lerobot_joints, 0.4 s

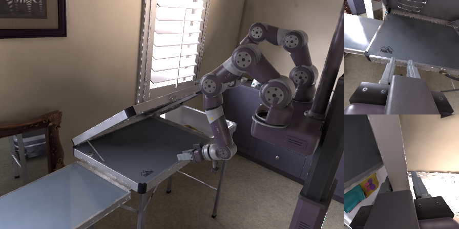R joints 0 28 46 95 0 -55 -90, 589 -193 1099, 92 -1 -40, 40 0 92, 49. L joints 7 53 73 83 -5 -90 -4, 391 207 909, 88 1 -48, 1 -100 -1, 32. Torso joints 872. Base. Camera -201 1243 1580, 51 -78 -37, -81 -58 11
{"right_j1.pos": 0.4, "right_j2.pos": 27.8, "right_j3.pos": 45.7, "right_j4.pos": 95.4, "right_j5.pos": 0.2, "right_j6.pos": -55.3, "right_j7.pos": -90.4, "right_grip.pos": 53, "left_j1.pos": 6.6, "left_j2.pos": 53.0, "left_j3.pos": 73.1, "left_j4.pos": 82.8, "left_j5.pos": -5.0, "left_j6.pos": -90.4, "left_j7.pos": -3.6, "left_grip.pos": 34, "t1.pos": 872.1, "forward.pos": 0.0, "left.pos": 0.0, "turn_left.pos": 0.0}

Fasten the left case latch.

{"right_j1.pos": 0.3, "right_j2.pos": 29.9, "right_j3.pos": 48.8, "right_j4.pos": 95.2, "right_j5.pos": 0.3, "right_j6.pos": -62.0, "right_j7.pos": -90.3, "right_grip.pos": 51, "left_j1.pos": 6.7, "left_j2.pos": 53.1, "left_j3.pos": 73.1, "left_j4.pos": 82.7, "left_j5.pos": -5.1, "left_j6.pos": -90.5, "left_j7.pos": -3.6, "left_grip.pos": 34, "t1.pos": 872.5, "forward.pos": -0.2, "left.pos": 0.0, "turn_left.pos": 0.0}
